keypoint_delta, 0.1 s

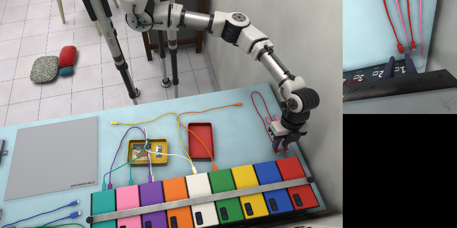R 376 741 222, 5 95 -32, 99 0 14, 27. Base. Camera 795, -4 90 44, 100 5 0

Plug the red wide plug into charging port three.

R507503502502500499502499499
